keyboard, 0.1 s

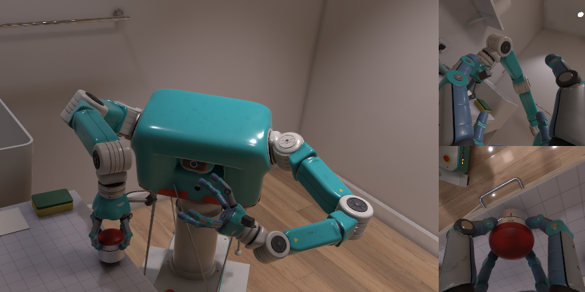R -170 764 968, 0 100 -2, -58 -2 -82, 56, tips 0 -35 123, 35 0 123, 0 34 123, -35 0 123. L 21 655 1008, -86 -49 13, 49 -87 -7, 120, tips 0 67 123, 67 0 123, 0 -66 123, -67 0 123. Camera 1576, 5 46 89, 99 -11 0

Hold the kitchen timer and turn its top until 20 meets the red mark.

R> f4 i1 e1 j1 x15
